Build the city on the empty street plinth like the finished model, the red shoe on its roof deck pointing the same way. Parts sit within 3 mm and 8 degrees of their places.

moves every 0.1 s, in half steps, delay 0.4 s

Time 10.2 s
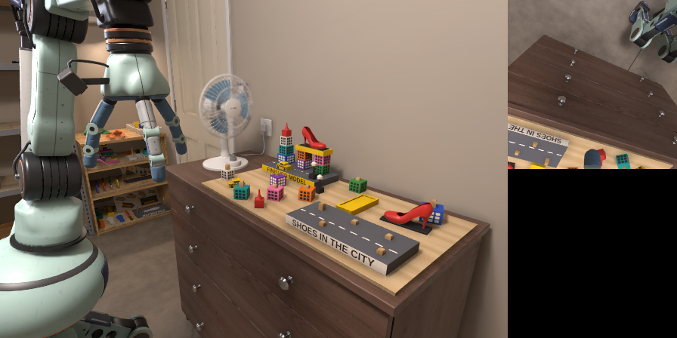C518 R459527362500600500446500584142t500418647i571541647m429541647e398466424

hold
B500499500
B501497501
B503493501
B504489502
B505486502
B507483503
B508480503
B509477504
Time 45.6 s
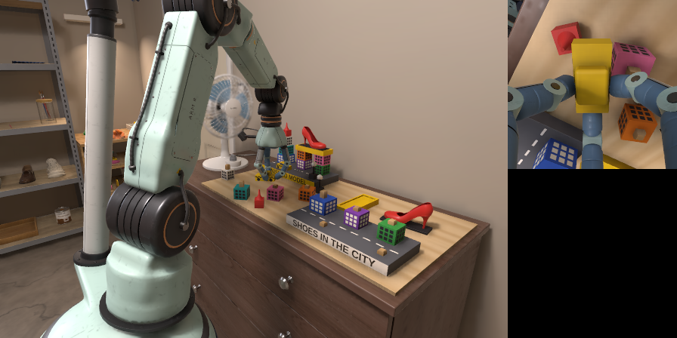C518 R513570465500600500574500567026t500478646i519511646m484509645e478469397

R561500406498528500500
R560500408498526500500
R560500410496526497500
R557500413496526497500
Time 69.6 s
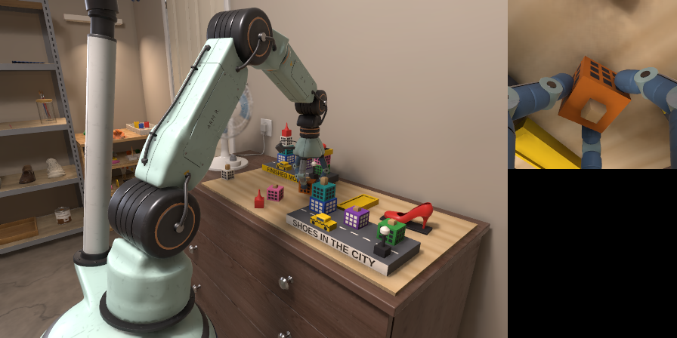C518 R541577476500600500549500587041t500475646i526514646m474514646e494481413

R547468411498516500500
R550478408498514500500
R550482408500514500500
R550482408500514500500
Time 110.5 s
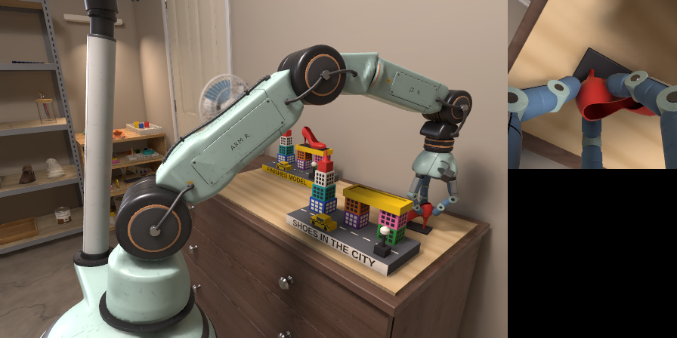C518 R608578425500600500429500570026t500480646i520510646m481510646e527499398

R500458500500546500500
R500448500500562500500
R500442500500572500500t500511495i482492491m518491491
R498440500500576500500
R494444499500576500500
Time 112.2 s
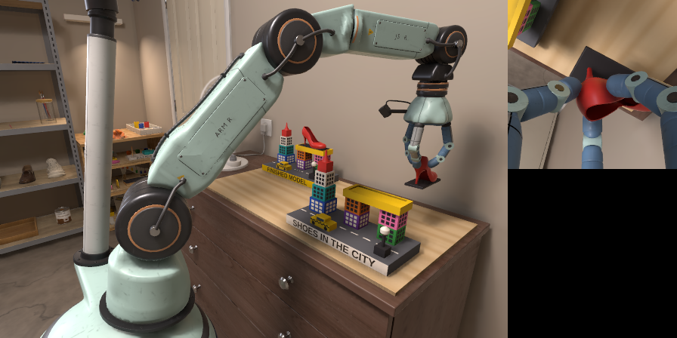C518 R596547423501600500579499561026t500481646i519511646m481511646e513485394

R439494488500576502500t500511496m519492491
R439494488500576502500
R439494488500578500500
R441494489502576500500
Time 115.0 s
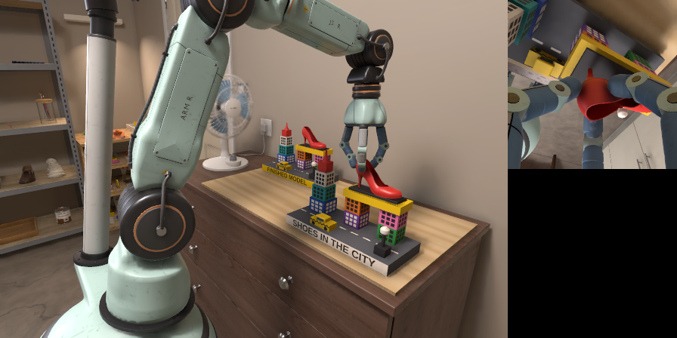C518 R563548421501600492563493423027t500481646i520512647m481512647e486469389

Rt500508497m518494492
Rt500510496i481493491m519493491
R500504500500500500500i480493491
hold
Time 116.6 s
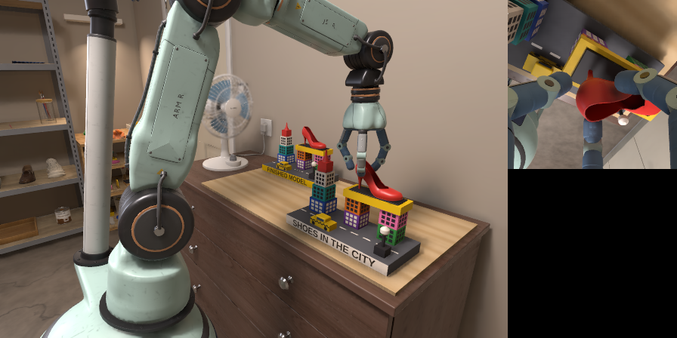C518 R562549420505600500563497423041t500472647i525515647m475515646e482467386

R517446497499500504500t500476500i520512500m479512500
R531448496501500504500t500482500m484509500
R542452496501500506500
R538462495499500506500
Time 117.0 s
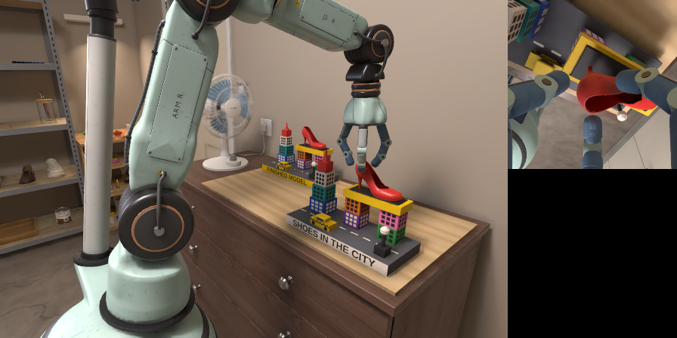C518 R563545420505600500563497423046t500469647i527516647m473516646e481467386

R529474497499500504500
R515486499
hold
hold
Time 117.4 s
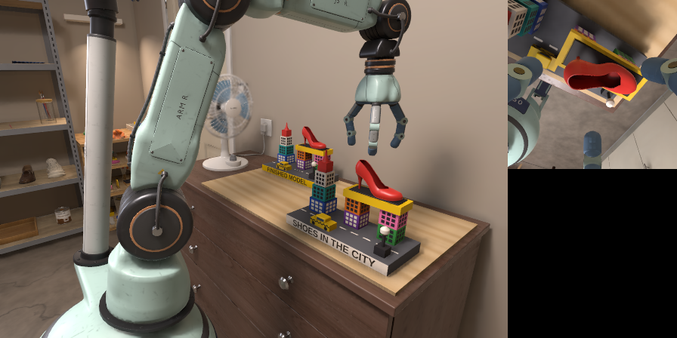C518 R568534419502600500564499423090t500446647i546527647m454527647e487468387

hold
hold
hold
hold
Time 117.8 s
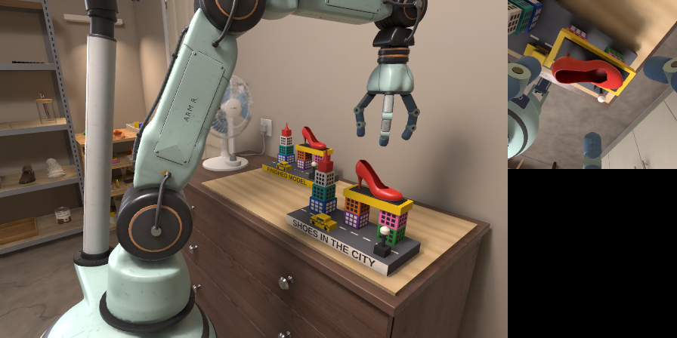C518 R572530418500600500564500423092t500446647i547527647m453527647e491470388

hold
hold
hold
hold
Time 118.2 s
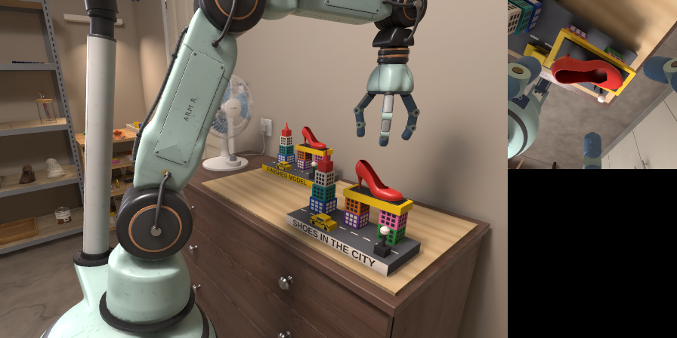C518 R572530418500600500564500423092t500446647i547527647m453527647e491470388

hold
hold
hold
hold
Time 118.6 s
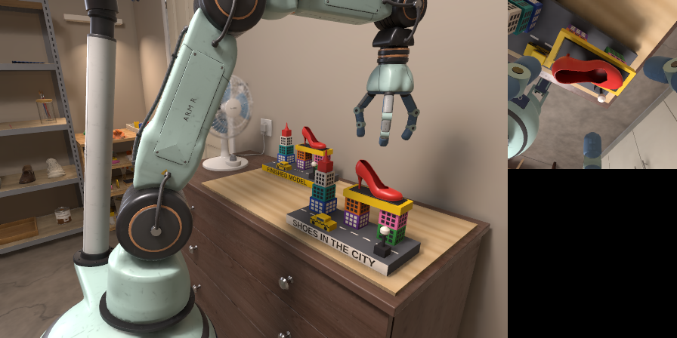C518 R572530418500600500564500423092t500446647i547527647m453527647e491470388

done
